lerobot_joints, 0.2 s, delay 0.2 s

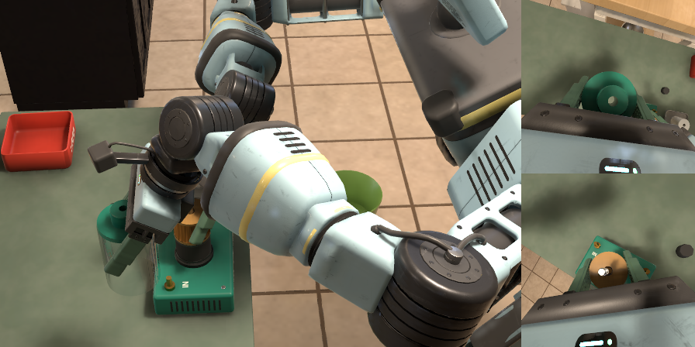R joints 116 13 -86 103 -123 72 57, 531 85 922, 47 36 -81, 60 -80 0, 53. L joints -34 133 79 103 -98 75 55, 609 235 1053, 54 -2 -84, -5 -100 -1, 68. Torso joints 362. Base. Camera 505 934 1786, -8 -74 -67, -99 11 0
{"right_j1.pos": 116.1, "right_j2.pos": 12.6, "right_j3.pos": -86.2, "right_j4.pos": 102.8, "right_j5.pos": -123.1, "right_j6.pos": 72.2, "right_j7.pos": 57.1, "right_grip.pos": 49, "left_j1.pos": -34.2, "left_j2.pos": 133.3, "left_j3.pos": 79.5, "left_j4.pos": 102.7, "left_j5.pos": -97.5, "left_j6.pos": 74.9, "left_j7.pos": 54.6, "left_grip.pos": 62, "t1.pos": 362.3, "forward.pos": 0.0, "left.pos": 0.0, "turn_left.pos": 0.0}

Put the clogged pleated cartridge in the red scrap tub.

{"right_j1.pos": 117.3, "right_j2.pos": 12.6, "right_j3.pos": -85.1, "right_j4.pos": 102.9, "right_j5.pos": -121.5, "right_j6.pos": 73.3, "right_j7.pos": 56.6, "right_grip.pos": 44, "left_j1.pos": -34.1, "left_j2.pos": 133.2, "left_j3.pos": 79.5, "left_j4.pos": 102.8, "left_j5.pos": -97.5, "left_j6.pos": 74.9, "left_j7.pos": 54.6, "left_grip.pos": 57, "t1.pos": 362.3, "forward.pos": 0.0, "left.pos": 0.1, "turn_left.pos": 0.0}
